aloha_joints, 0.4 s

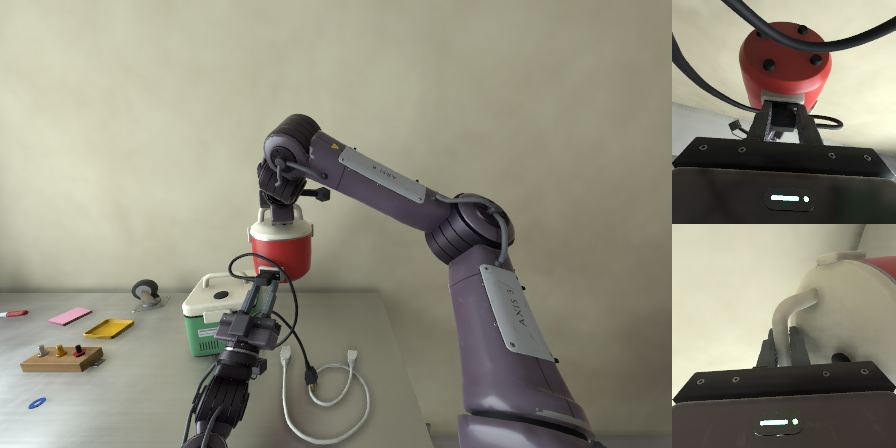R joints 144 47 -108 87 -82 -24 58, 635 -377 403, 80 -43 -42, -36 21 -91, 14. L joints 40 -12 -55 76 13 15 26, 555 -281 253, 46 -66 59, 82 57 0, 31. Torso joints 599. Camera 123 -70 511, 68 -69 -24, -71 -70 0
[0.695, -0.206, -0.964, 1.334, 0.221, 0.257, 0.457, 0.28, 2.505, 0.821, -1.892, 1.517, -1.434, -0.419, 1.004, 0.12, 0.599]

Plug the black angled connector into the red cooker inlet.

[0.732, -0.215, -0.987, 1.303, 0.244, 0.236, 0.486, 0.00, 2.533, 0.777, -1.905, 1.456, -1.471, -0.292, 1.035, 0.00, 0.599]
